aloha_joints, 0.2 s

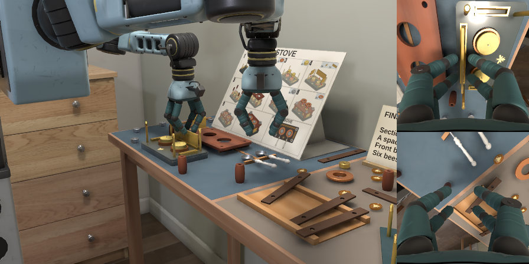R joints 106 63 -113 115 -87 80 -87, 433 -260 944, 0 0 -100, 73 -68 0, 33, tips 19 -25 131, 19 25 131, -19 24 131, -19 -24 131. L joints 75 24 -89 105 -105 89 -99, 407 30 885, 1 1 -100, -100 -2 -1, 14, tips 19 15 130, 19 -15 131, -19 -15 131, -19 15 131. Torso joints 699. Base. Camera -125 -928 1179, 49 83 -27, 85 -52 -3
[1.308, 0.426, -1.545, 1.825, -1.836, 1.556, -1.720, 0.13, 0.019, 0.015, 0.130, 0.019, -0.015, 0.131, -0.019, -0.015, 0.131, -0.019, 0.015, 0.131, 1.858, 1.104, -1.968, 2.001, -1.513, 1.389, -1.524, 0.29, 0.019, -0.025, 0.131, 0.019, 0.025, 0.131, -0.019, 0.024, 0.131, -0.019, -0.024, 0.131, 0.699, 0.000, 0.000, 0.000]

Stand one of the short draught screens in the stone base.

[1.353, 0.474, -1.487, 1.830, -1.774, 1.610, -1.643, 0.13, 0.019, 0.016, 0.130, 0.019, -0.015, 0.131, -0.019, -0.016, 0.131, -0.019, 0.016, 0.131, 1.858, 1.103, -1.968, 2.001, -1.513, 1.389, -1.524, 0.30, 0.019, -0.025, 0.131, 0.019, 0.025, 0.131, -0.019, 0.025, 0.131, -0.019, -0.024, 0.131, 0.699, 0.000, 0.000, 0.000]
